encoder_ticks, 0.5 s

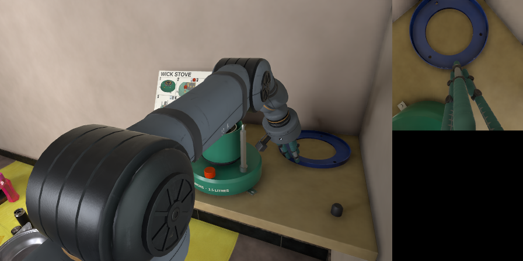R joints 2 1 82 40 -31 37 -1, 850 -91 37, 44 -21 -87, 2 -97 25, 23. Torso joints 812. Base. Camera 117 -145 523, 77 45 -46, 45 -89 -11
2065,2061,2986,2508,1696,2468,2035,23,812,0,0,2048

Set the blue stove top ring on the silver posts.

2069,2058,3002,2491,1702,2468,2025,23,812,0,0,2048
